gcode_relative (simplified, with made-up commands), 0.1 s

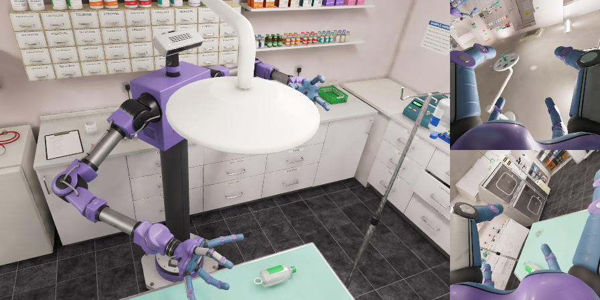R 695 -498 307, 98 17 -9, -11 12 -99, 125, tips 0 -72 179, 146 0 157, 0 72 179, -146 0 157. L 583 271 606, 50 -84 21, 82 39 -41, 159, tips 0 90 179, 89 0 179, 0 -89 179, -89 0 179. Camera 1022 -1026 1211, -46 68 -57, 81 58 4

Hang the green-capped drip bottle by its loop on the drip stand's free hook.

T1 G91 G1 X-1.8 Y1.0 Z-5.3 A0.7 B0.4 C-1.5 S124.8
T2 G91 G1 X1.0 Y-1.2 Z-1.0 A-1.3 B0.7 C0.9 S159.3
